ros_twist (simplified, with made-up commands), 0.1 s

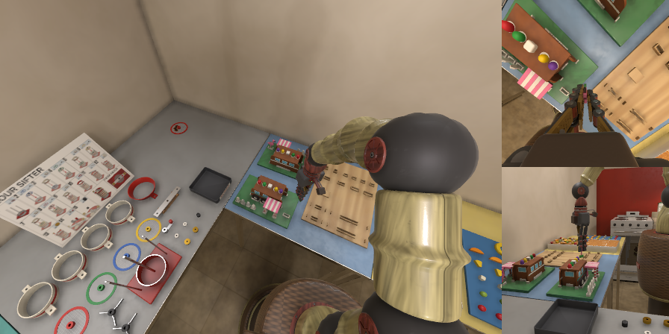R 518 77 134, 0 0 -100, 52 -85 0, 6. Base. Camera 49 208 935, 57 12 -81, 21 -98 0

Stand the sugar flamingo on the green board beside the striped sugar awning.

twist: {linear: {x: -0.057, y: 0.036, z: -0.016}, angular: {x: -0.02, y: -0.02, z: 0.69}}
gripper: {position: 0.007}
cmd_vel: {linear: {x: 0.000, y: 0.000}, angular: {z: 0.00}}
